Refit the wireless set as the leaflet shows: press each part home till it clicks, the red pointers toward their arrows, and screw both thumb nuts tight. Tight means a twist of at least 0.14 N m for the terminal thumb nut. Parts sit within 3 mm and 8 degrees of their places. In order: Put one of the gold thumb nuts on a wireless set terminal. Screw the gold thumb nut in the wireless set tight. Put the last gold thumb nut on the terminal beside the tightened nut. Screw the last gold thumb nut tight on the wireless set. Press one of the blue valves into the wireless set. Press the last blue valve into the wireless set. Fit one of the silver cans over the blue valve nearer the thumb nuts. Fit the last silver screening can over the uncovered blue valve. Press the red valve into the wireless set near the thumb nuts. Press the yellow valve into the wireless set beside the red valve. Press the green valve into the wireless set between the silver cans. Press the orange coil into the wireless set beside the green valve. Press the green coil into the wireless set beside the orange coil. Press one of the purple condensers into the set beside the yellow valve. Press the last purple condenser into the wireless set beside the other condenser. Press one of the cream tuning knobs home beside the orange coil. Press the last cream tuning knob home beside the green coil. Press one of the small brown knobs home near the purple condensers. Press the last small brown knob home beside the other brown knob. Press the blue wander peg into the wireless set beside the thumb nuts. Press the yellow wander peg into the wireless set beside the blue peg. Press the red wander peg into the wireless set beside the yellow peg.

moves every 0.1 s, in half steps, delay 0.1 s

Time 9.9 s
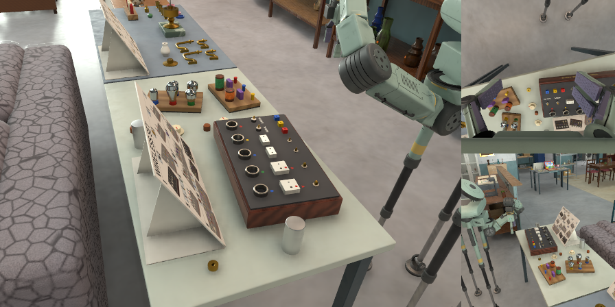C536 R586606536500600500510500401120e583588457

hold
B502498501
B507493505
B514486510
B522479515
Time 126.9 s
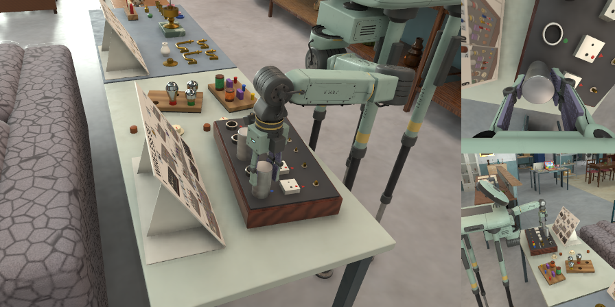C536 R525648428500600500584500554047e606601465

hold
R500494500500500500512
R500474500
R499450502
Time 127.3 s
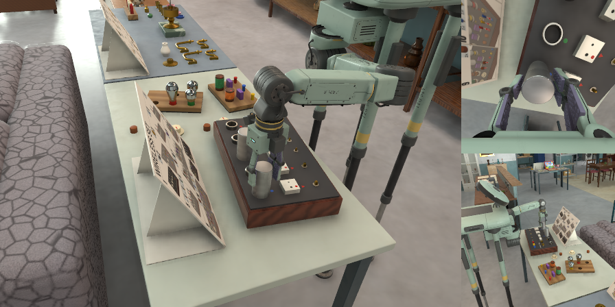C536 R525648428500600500584500554055e606601465

R497424505
R489418518502498501500
R476440543502496501500
R460474572500494500500
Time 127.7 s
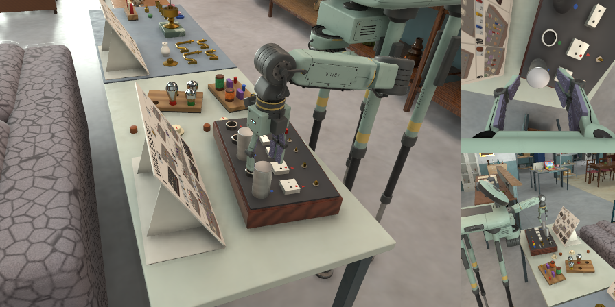C536 R523632430500600500583500555067e603593467

R446492597500492500500
R438498612500490500500
R439500616500488500500
R435500622502488501500
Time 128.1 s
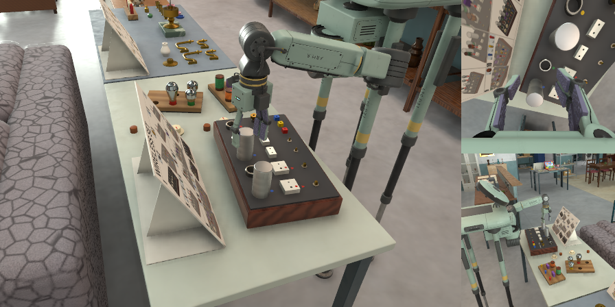C536 R512630450500600499580500560067e597589467

R435500622502488501500
R436500618502490501500
R436500618502490501500
R436500618502490501500e420496504
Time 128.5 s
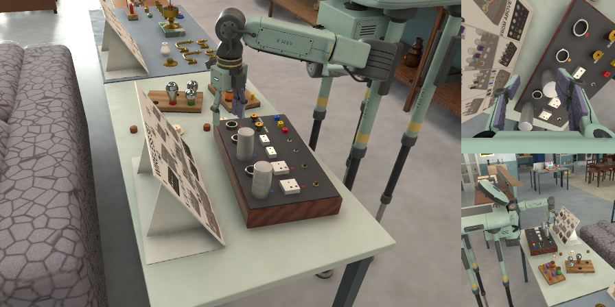C536 R499630476500600500574500567067e585585468

R434500619502490501500e412504506
R434502619502490501500e409496515
R436500620502488501500e402500520
R435498622502488501500e396508525
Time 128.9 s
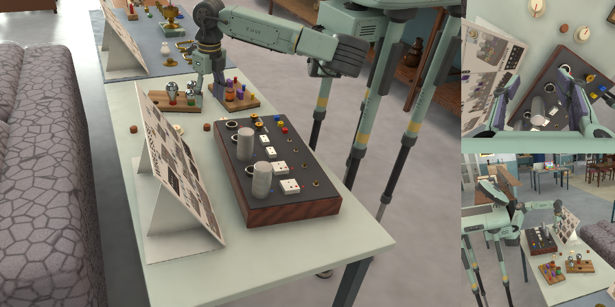C536 R487631497500600500570500572067e571584470

R434500619502490501500e396502535
R436504618500490500500e401494546
R436512618499490502500e397514545
R436526620501490502500e396526551
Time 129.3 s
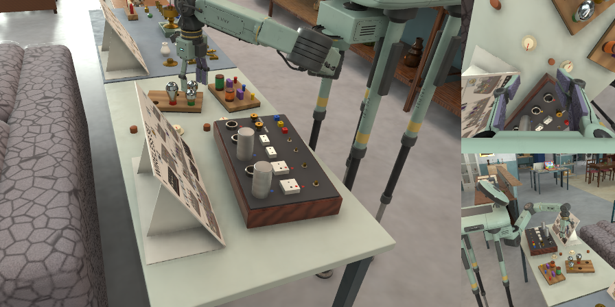C536 R473631522501600500564499577067e549584477

R434544617502490501500e402524559
R436554618500488500500e408520569
R438556612499490502500
R444552603501490502500
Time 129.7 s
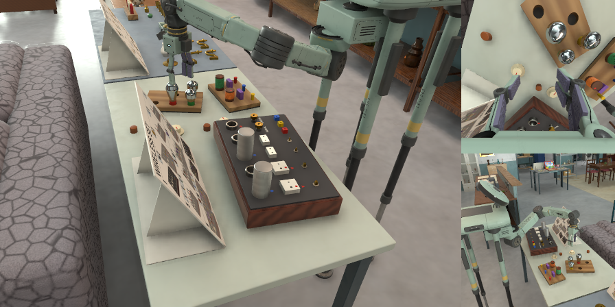C536 R458640550501600500556499583067e523590494

R458538572
R474522543501496502500
R487510517
hold
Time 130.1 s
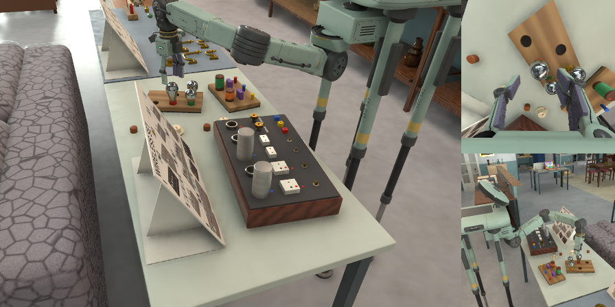C536 R451647564501600500553499585067e516592502

hold
hold
hold
R500510500
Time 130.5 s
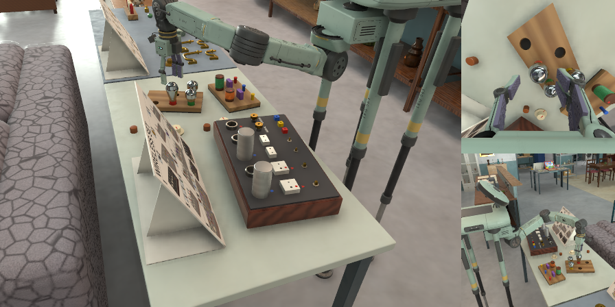C536 R450647564500600501553499585067e516593502

R500524500
R502544501
R502558499
R502554499
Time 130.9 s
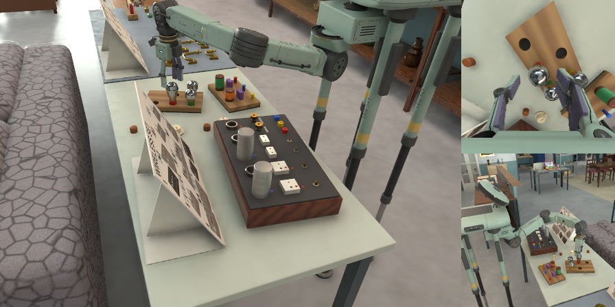C536 R450653565500600500553499585067e515596501

R502536501500500500469
R502518501
hold
R498500499
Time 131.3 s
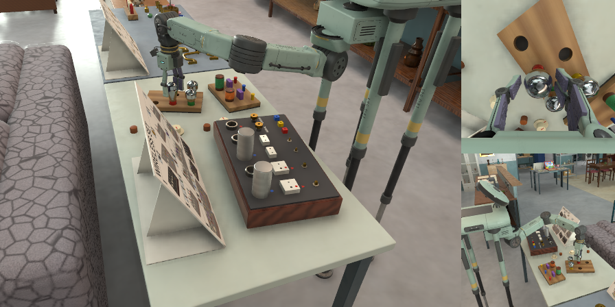C536 R451660564500600500553499585059e515598501

hold
hold
hold
hold
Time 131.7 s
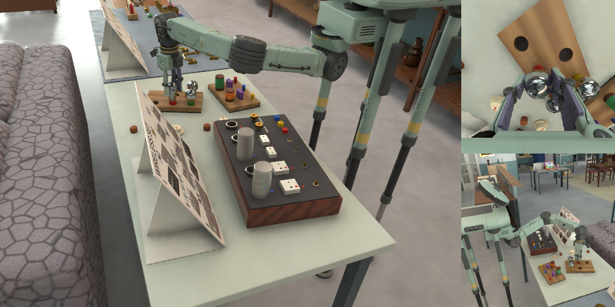C536 R450660564500600500553499585045e515598501

hold
hold
R500478500
R502454499
R511420488
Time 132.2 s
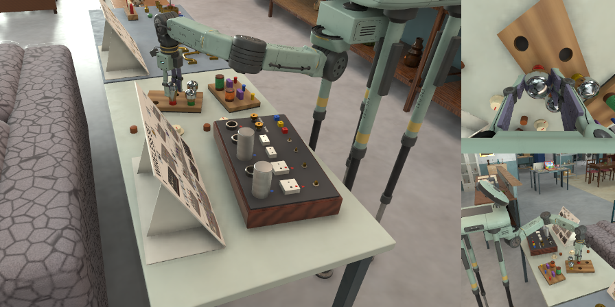C536 R450659564500600500553499585045e515598501

R526400474498496499500
R546392450498494499500
R565408432500492500500
R577440419500490500500
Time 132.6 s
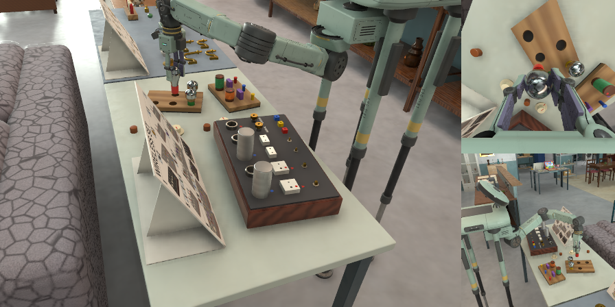C536 R456640559500600500551500586045e521588498

R581472414501488498500
R581494414499488496500
R582500414499488498500
R585502413501488498500
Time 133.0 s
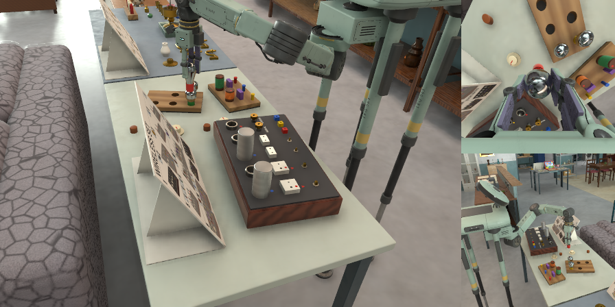C536 R474631540499600500543501590045e545584480

R583500412501490498500
R581502414501490498500
R581504414501488498500
R581516414501488498500
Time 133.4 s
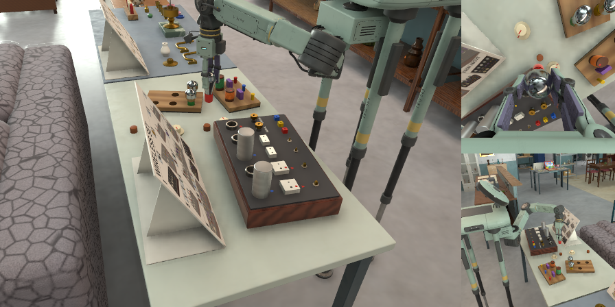C536 R491631522499600500536500593045e568586470

R574528422499490498500
R557536440499492498500
R536534464
R517524482
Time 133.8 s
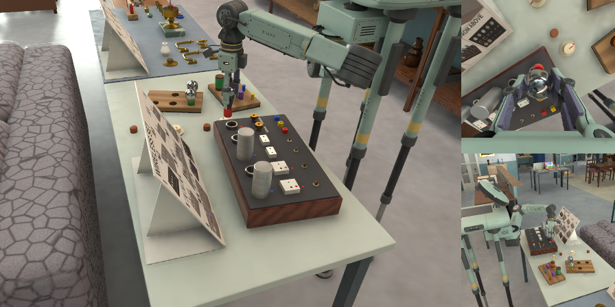C536 R505637507499600500530500596045e584592465

hold
hold
hold
R500502500
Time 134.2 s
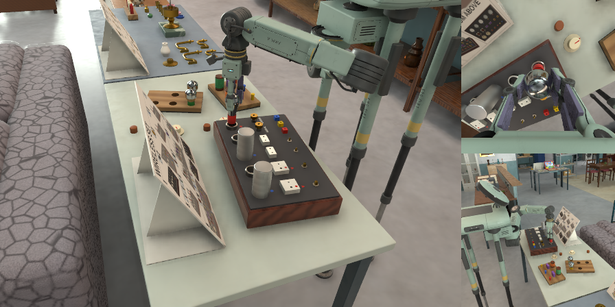C536 R506639506500600500530500596045e585593465

R502504499
R502508499
R502510499
R500510500
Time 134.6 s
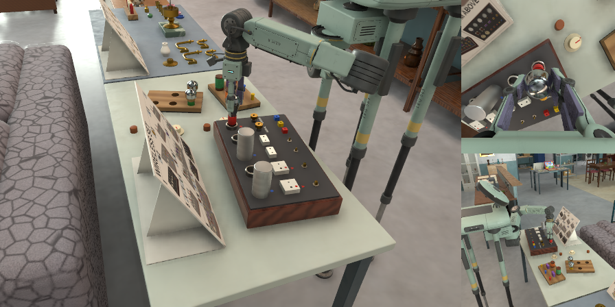C536 R507640506500600500530500596045e586594465

R500510500
R500510500
R500510500
R500510500
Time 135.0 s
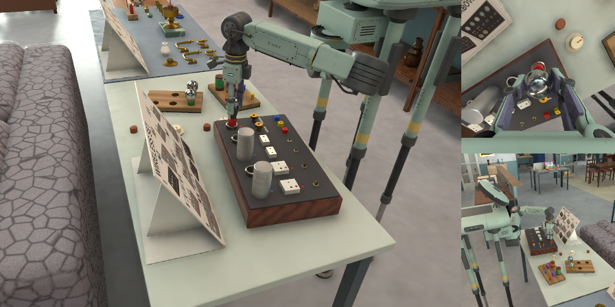C536 R507642506500600500530500596045e586595465

R500512500
R500512500
R500510500
hold
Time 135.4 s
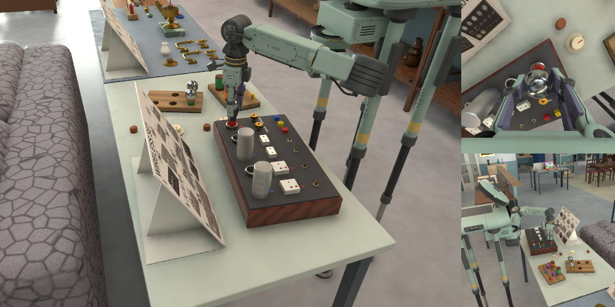C536 R507644506500600500530500596045e586595464

R500504500
R500502500
R500500500
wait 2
R500500500500500500514
R500500500500500500511
hold
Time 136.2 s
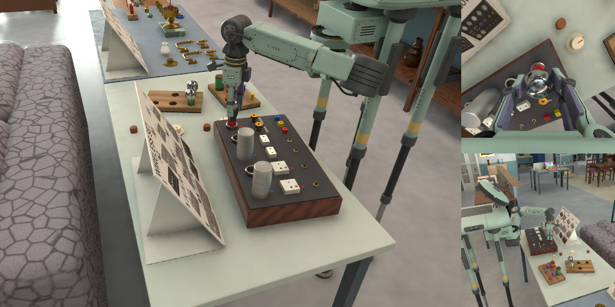C536 R507644506500600500530500596050e586595464

hold
R500496500500500500506
R500482500
R500462500
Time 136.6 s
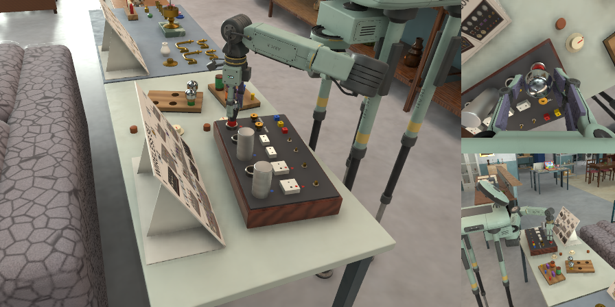C536 R507643506500600500530500596060e586595464

R500438500
R499432504
R491450518501502498500
R480474538501504498500
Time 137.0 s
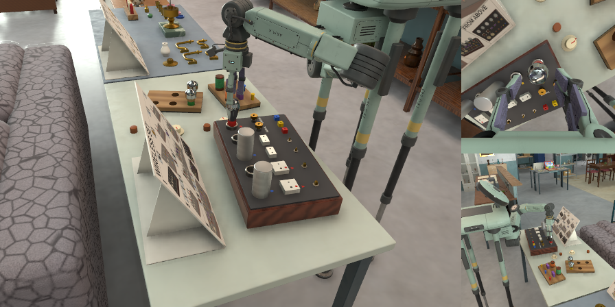C536 R506631506500600500530500595062e586590466

R463490569500508500500
R453498593500512500500
R447500606500514500500
R444500609500514500500e385498530
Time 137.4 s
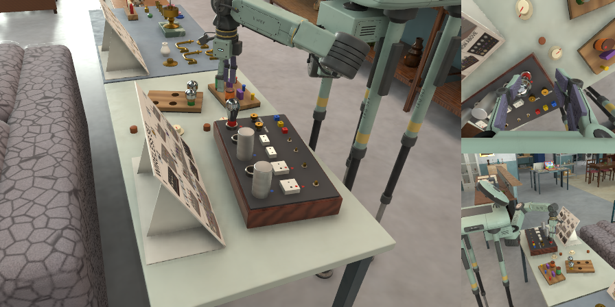C536 R498629522501600500536500593062e573585469

R443500613502516501500e377510536
R443506615502516501500e382504548
R444518611499514502500e396496558
R443534613499514502500e391516562
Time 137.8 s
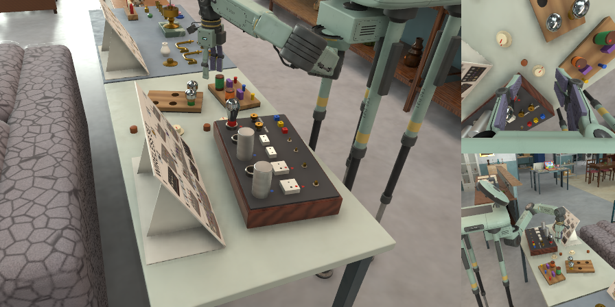C536 R486630545501600500546500589062e549584478

R444558611502514501500e387548561
R444578611502514501500e394554565
R445586608501514502500
R452578597501514502500
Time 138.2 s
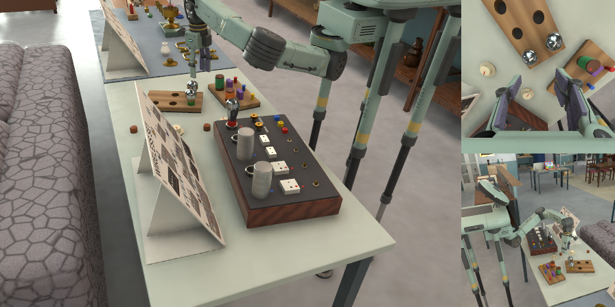C536 R473645572501600500556500583062e521593496

R465556571501510502500
R477534541501506502500
R490516516
R497506503
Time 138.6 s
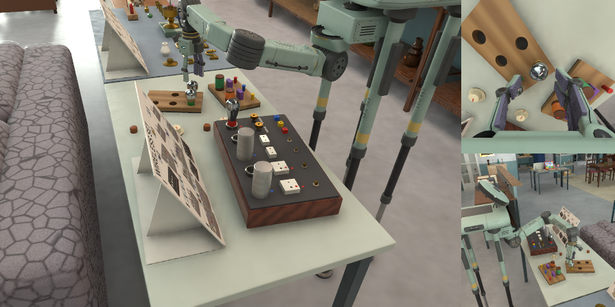C536 R468653582501600500560500580062e513596504

hold
hold
R500508500
R500520500
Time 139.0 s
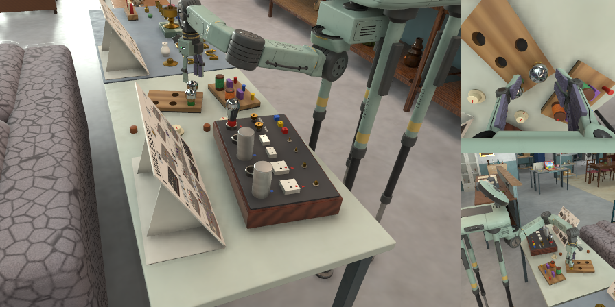C536 R468654582500600500560500580062e513597504

R498540499
R498554499
R500550500
R500534500500500500469
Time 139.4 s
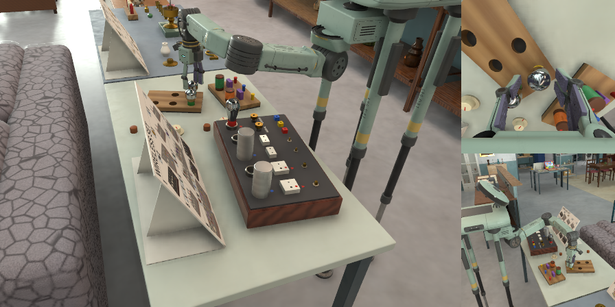C536 R468664582501600500560500580062e512601503

R500516500
R500506500
hold
hold
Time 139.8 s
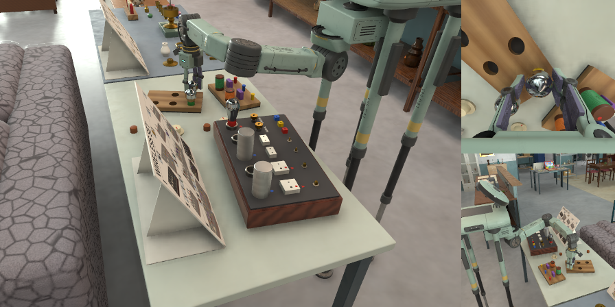C536 R468666582501600500560500580042e512602503

hold
hold
hold
hold
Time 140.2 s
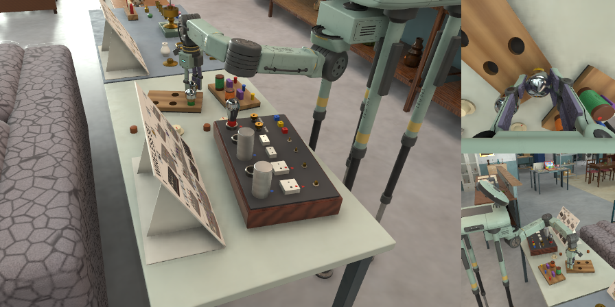C536 R468666582501600500560500580041e512602503

hold
R500490500
R500476500
R500456500
R501438498
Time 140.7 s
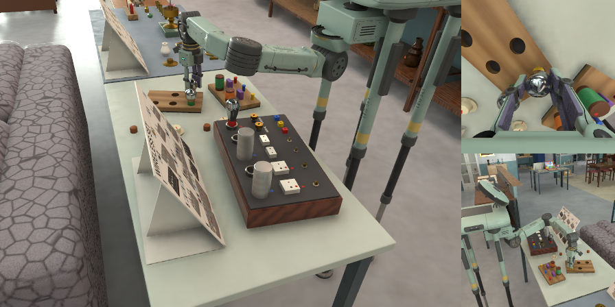C536 R468661582500600500560500580041e512600504

R501426496
R505422487500500500500
R518422463
R529422435
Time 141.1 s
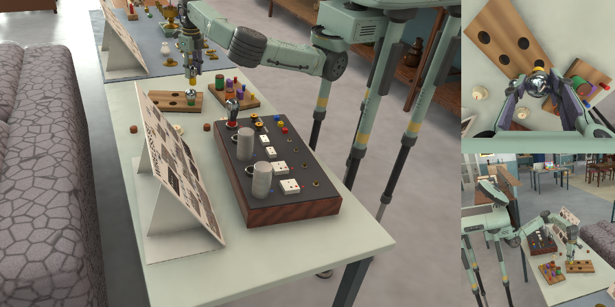C536 R469647580500600500560500580041e514594503

R540420409
R547422392e577482425
R550424387
R551424385
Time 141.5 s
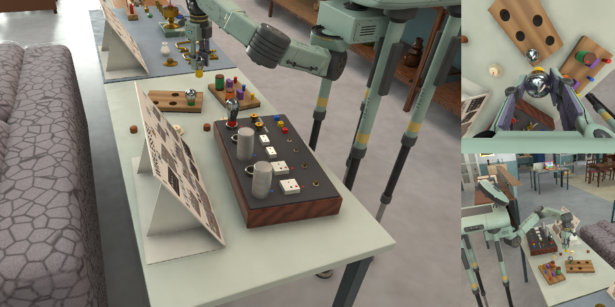C536 R479628558499600501560500580041e532588487

R551428385
R551436385
R551452383
R551472383e602496457
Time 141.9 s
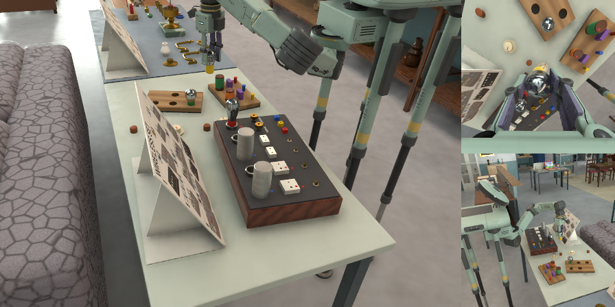C536 R488616537499600501560500580041e546586478

R551490383e606500459
R553498384e610498469
R551508385e608506475
R551520383e610504483
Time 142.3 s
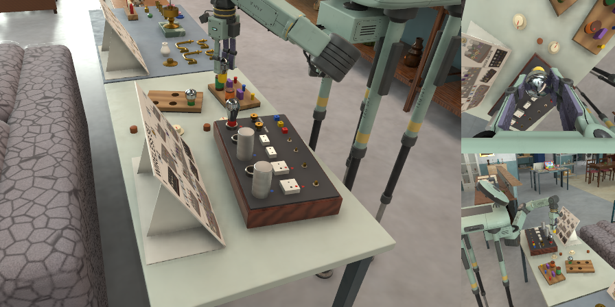C536 R500614510500600501560500580041e573587468

R550544389e605514486
R545566398e598520490
R535582420e580522494
R521584450e552530493
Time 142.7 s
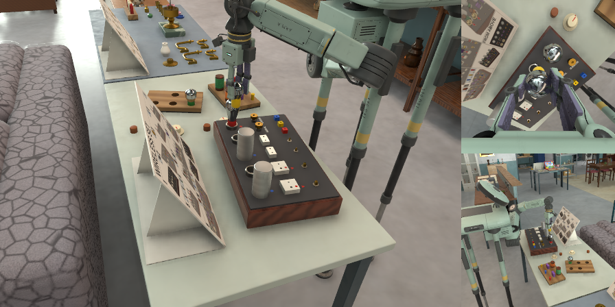C536 R510627489500600501560499580041e593591466

R510586476e528538489
R504580493
R500560500
R499538502
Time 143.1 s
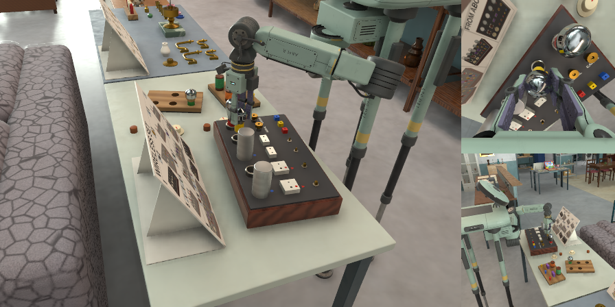C536 R511642486501600500560499580041e597597465

R499516502
hold
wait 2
R498500499
R498504499
